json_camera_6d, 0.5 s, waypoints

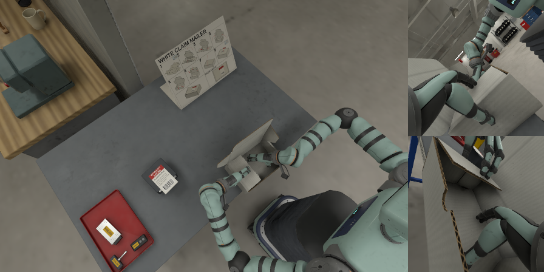R 268 131 1102, -3 35 94, -95 -30 8, 81, tips 14 -10 102, 18 89 104, 3 90 105. L 169 181 1014, 43 0 90, -67 67 32, 72, tips 13 2 105, 18 -82 105, 4 -84 105. Base. Camera 1887, 0 -36 -93
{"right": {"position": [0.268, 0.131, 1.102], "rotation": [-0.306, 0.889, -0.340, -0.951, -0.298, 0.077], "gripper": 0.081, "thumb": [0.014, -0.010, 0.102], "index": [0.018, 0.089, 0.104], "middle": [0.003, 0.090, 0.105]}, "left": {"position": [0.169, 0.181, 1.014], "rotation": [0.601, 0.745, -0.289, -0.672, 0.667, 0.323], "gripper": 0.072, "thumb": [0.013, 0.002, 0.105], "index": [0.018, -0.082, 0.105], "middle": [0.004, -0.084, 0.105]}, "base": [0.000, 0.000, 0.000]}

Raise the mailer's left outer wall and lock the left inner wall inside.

{"right": {"position": [0.270, 0.136, 1.114], "rotation": [-0.297, 0.890, -0.345, -0.955, -0.283, 0.091], "gripper": 0.072, "thumb": [0.009, -0.003, 0.103], "index": [0.018, 0.089, 0.104], "middle": [0.006, 0.074, 0.107]}, "left": {"position": [0.169, 0.188, 1.042], "rotation": [0.598, 0.747, -0.290, -0.744, 0.652, 0.147], "gripper": 0.036, "thumb": [0.014, -0.020, 0.105], "index": [0.017, -0.068, 0.107], "middle": [0.004, -0.074, 0.105]}, "base": [0.000, 0.000, 0.001]}
